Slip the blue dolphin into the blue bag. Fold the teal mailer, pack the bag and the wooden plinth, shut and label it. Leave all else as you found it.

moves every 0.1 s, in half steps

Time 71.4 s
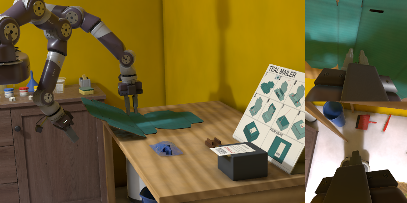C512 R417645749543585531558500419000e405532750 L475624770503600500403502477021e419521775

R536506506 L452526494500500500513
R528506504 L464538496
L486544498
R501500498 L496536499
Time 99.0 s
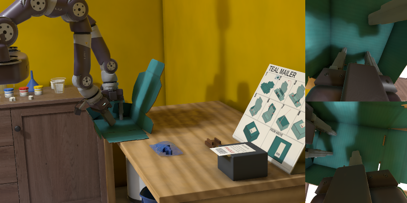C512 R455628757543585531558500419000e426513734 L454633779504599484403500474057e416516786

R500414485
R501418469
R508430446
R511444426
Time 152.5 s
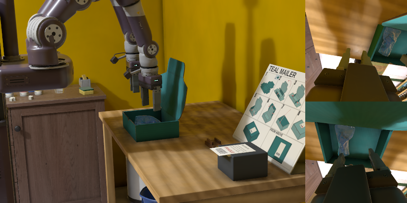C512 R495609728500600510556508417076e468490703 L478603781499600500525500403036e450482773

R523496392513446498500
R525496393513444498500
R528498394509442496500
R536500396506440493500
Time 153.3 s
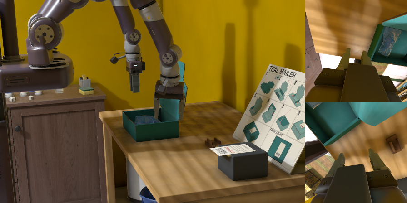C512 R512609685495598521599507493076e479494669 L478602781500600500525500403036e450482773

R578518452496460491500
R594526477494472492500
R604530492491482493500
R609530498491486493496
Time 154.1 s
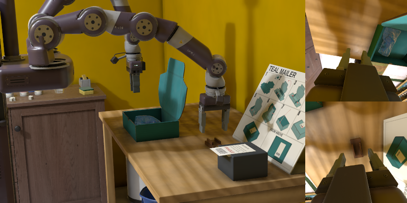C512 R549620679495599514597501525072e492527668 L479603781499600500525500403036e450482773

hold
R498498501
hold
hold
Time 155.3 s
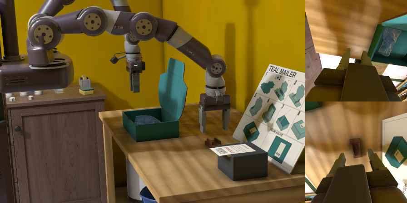C512 R549620679497599514597500524072e492526668 L478602781499600500525500403036e450482773

R496568505
R496568505
R498546501
R498522499
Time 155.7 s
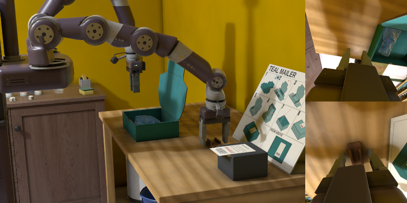C512 R549632680496599514597501524072e491540668 L479603781499600500525500403036e450482773

hold
hold
R496498499500500500491
hold
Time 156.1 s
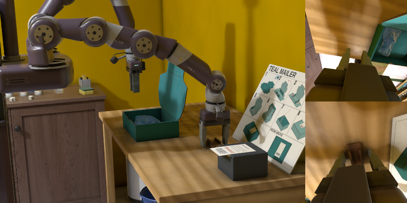C512 R549633680496599514597500524062e491541668 L478602781500600500525500403036e450482773

R496498499500500500491
hold
R496498499501500498491
hold
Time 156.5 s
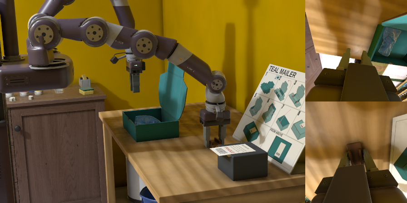C512 R549633680497599514597500524044e491541668 L478602781499600500525500403036e450482773

R496498499500500500491
R498496499
R498496499500500500491
hold
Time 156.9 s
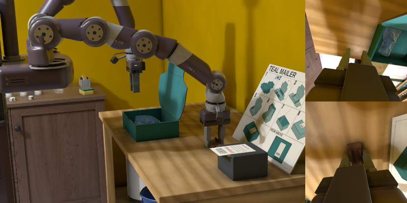C512 R549633680497599514597500524039e491541668 L478602781499600500525500403036e450482773

hold
R496498499
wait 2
R490458499
R477422500
R448418502
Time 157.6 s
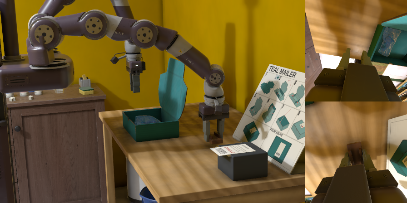C512 R548626680498599514597499524039e491529668 L479603781499600500525500403036e450482773

R414438502
R401450505
R399454504
R400458509
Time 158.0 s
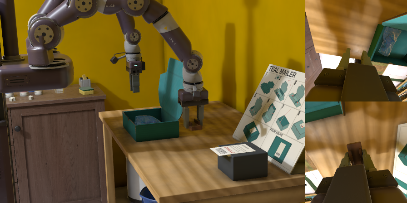C512 R528614681498599513597499524039e485504669 L478603781499600500525500403036e450482773

R403464520503498503500e468428512 Le500502500
R409474541507498504500
R418486562509498505500
R428494577507500504500
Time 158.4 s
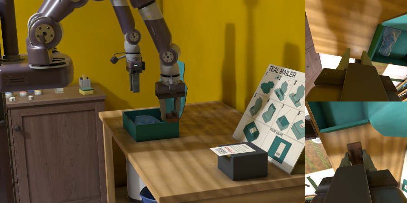C512 R509609689497599517597499525039e477492674 L478602781499600500525500403036e449482773

R440496585
R453498593
R464500598498498499500
R469504599496498499500
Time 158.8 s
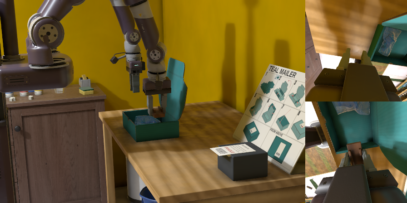C512 R499609708496599516597500525039e472490687 L478602781499600500525500403036e449482773

R471512594496500499500
R479536567496500499500
R487564538
R495582517
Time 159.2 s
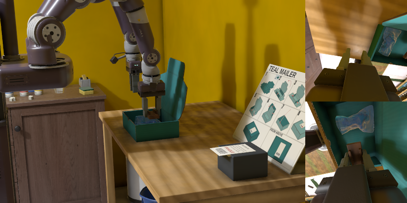C512 R494617723496599513597501525039e472497700 L478602781500600500525500403036e449482773

R499584504
R499566498
R499544498
R498522499
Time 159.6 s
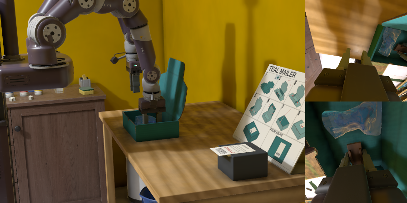C512 R495632724496599513597500525039e475510702 L478603781500600500525500403036e449482773

hold
hold
hold
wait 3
R499500496
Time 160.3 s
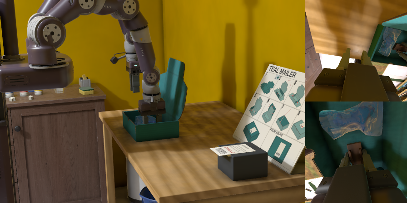C512 R494633724497599513597500525039e475511702 L478603781499600500525500403036e449482773

hold
hold
hold
R499500498500500500521
hold
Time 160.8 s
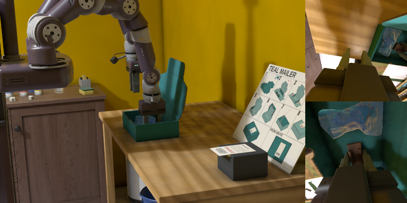C512 R495633724497599513597500525053e475511702 L478603781499600500525500403036e449482773

hold
hold
R499474498 L505484495500514500500
R499432498 L517462492500538500500
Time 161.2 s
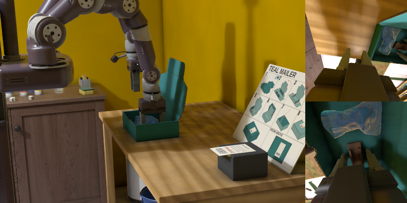C512 R495629724497599513597500525060e474509702 L480600781499600500517500401036e449482773

R499402496 L526446489500554500500
R500396494502500501500 L528440489500558500500
R504406478504500501500 L528440489500558500500
R513418454506500502500 L529442487500560500500
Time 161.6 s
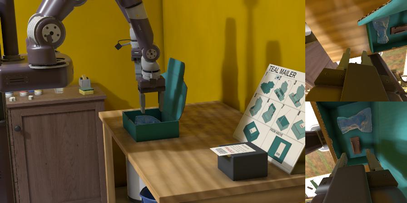C512 R495608721497599515597499525060e469492697 L486588779500600500473500404036e445475770

R519426435507500504500 L531446486500560500500
R520432424509500505500 L532452488496558499500
R525432426509500505500 L538462490492556498500
R531430434508500502500 L543476489487556496500
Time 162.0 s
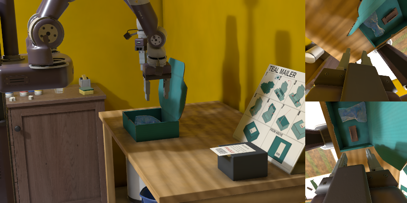C512 R501593706495597523597500525060e467481683 L494579777500600496435497424036e444473769

R538426446 L547484489483556495503
R549420460499500502500 L551490490478554496500
R558430479499502504500 L551494490478552496505
R563456499498502508500 L545498488481548494500
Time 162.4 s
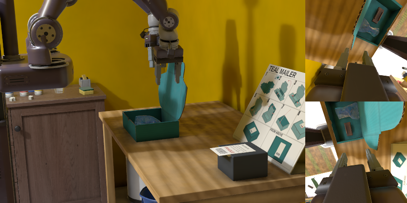C512 R512579700493597524597501524060e466475676 L505577774498598481410490457044e450479772

R559476511497502510500 L527500491487532496500
R535488508 L509500496495514496500
L499498498499502498500
hold
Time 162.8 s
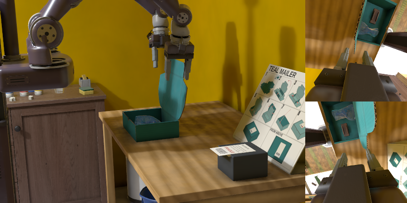C512 R518577702490597522597505524060e470478677 L508577774498597476406490467044e452483774

L496498499
hold
L501500498
R501500498
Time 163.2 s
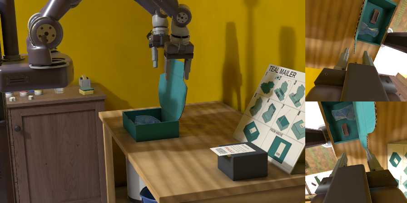C512 R519577702490597522597505524060e470478677 L508577774498597476406490467044e453483774

hold
hold
R502500501500502500484
R514506508499506502500 L497504497500496500500
R527510516499508504500 L497508497500492500500
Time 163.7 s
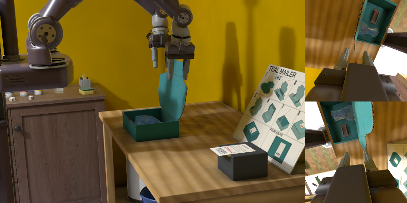C512 R520577703489597522597506522044e472480677 L507577774498597476407490466044e453483774

R529512517496508505500 L499508498498492499500
R523508513497506503500 L499506498499492498500
R521504512499506502500 L497506497501494498500
R514514508 L495512496500496500500
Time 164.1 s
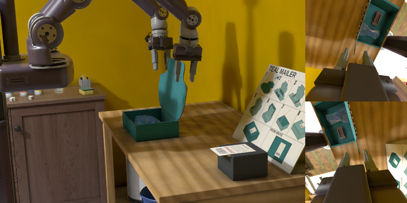C512 R526579706487597521598509517044e477486680 L508579773500597476409490460044e452483774

R505540504500502500500 L497536497
R500552500500502500460 L498550499500498500460
R498532499500502500460 L498534499500500500460
R499508498501500498473 L499508498501500498460
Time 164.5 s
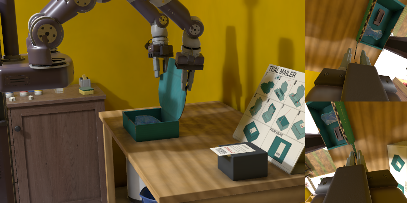C512 R527588707487597521598510515004e480491681 L507588773500597475409490460014e455487775

L497496497501500498485
hold
hold
R496500499500510500500 L497498497502490501500
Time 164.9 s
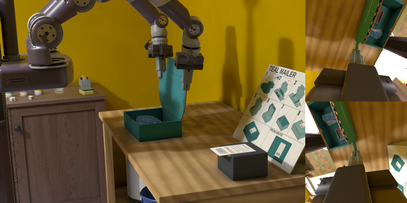C512 R527587707487597521598510516002e480491681 L507587773500597475409490460002e455487775

R487498501496540499500 L490496491504462501500
R479496502495568496500 L484494485506436500500
R474496505493578496500 L483494480508426500500
R475496507492578498500 L484494477508426502500
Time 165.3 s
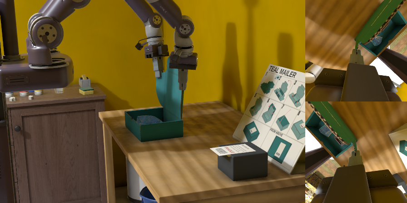C512 R523587707497598521596508474002e475484681 L505587771509598481433492426002e451482772

R478496512494578498500 L486494475508426502500
R479494515494578498500 L491494474506426502500
R479494517494578498500 L493494473506426502500
R482496520494576498500 L496496472506426502500
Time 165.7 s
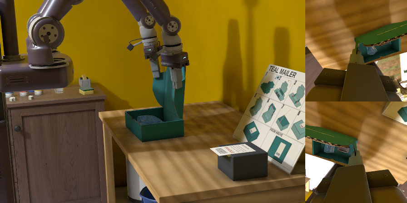C512 R519586710509599512565503424002e469479686 L502586767514599494483497402002e448477765

R486496521496576499500 L499496473506424502500
R487498523496576499500 L504498472504426501500
R491500523497576497500 L505498474504426501500
R495500524495578496500 L507500475506426502500
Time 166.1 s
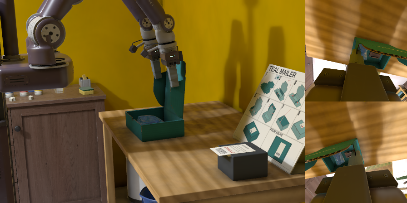C512 R517586715514599500513498401002e466479692 L503586762513599508539502408002e449477758

R499500525495578496500 L509500476506426502500
R499500516497558497500 L507500481504442501500
R498498499502504499500 L499498498498496499500
R496498484506456500500 L489496509494544498500
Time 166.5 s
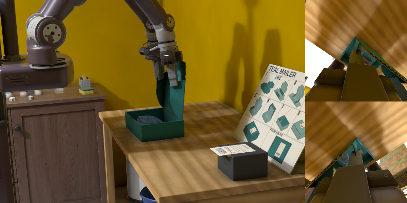C512 R517586718513599492479495402002e466481696 L505587759508599513566505425002e451480754

R496496478506438500500 L487494515494562498500
R500496479504434499500 L489494518494566498500
R504498478504434499500 L493496519496566499500
R506500479504436501500 L495498517496566499500
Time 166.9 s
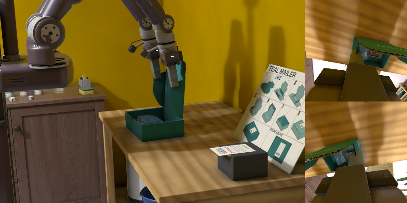C512 R517586714514599505527501404002e466478690 L503586763514599503523499403002e448477760

R505500476504434501500 L495498517496566499500
R504500480504442501528 L498498516496558499528
R501498488500468500500 L497498510498534499500
R500498494498490499500
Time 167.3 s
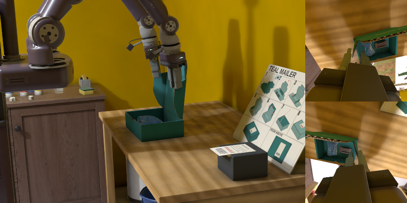C512 R519586710509599513561505421030e468479686 L502586766514599493484495401030e448477765

hold
R499492498 L499490498
R499470498500496500500 L498470499502504501500
R499450496500492500500 L498450501500508500500
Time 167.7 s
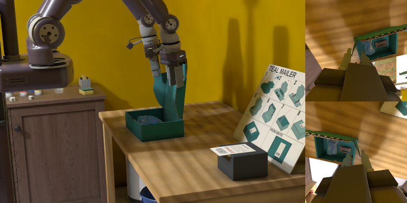C512 R519584710509599513563504422030e467477685 L502583767514599493483496402030e447476765

R499442496502492501500 L498440501500508500500
R499448496502492501500 L498448501500508500500
R499470496 L500470500
hold
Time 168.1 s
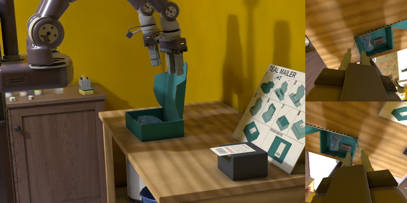C512 R519574710508599514567505426030e464472683 L502573767514599492477495403030e443471765

hold
hold
hold
hold
R496498499 L496496499
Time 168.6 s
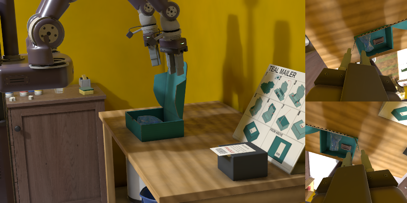C512 R519574710508599514567505426030e464472683 L502574767514599492477495403030e443471765

R496498499
hold
hold
R507498496512520508504 L495494505488474507500
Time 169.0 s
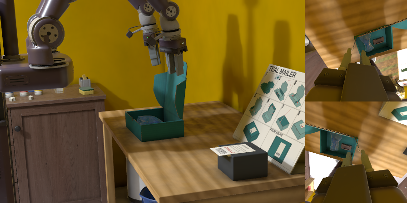C512 R519574710508599515566506425030e463472683 L502573767513599491480494402030e442470765

R517498492526540518519 L489490509477446514503
R523498492531548521500 L487488511473436515500
R520500495531548521514 L487488511473436515506
R517500499532548520500 L488488511474434518500
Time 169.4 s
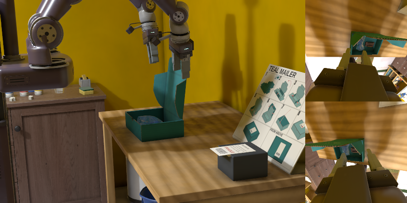C512 R524573709501594535533533411063e469476678 L500571770509597477528475407036e442471770

R515498500532548520525 L491490510474434518503
R514498502531548521500 L498492508477436516500
R513498504530544519500 L505492505479436517500
R508500502518528511500 L512494503478434519500
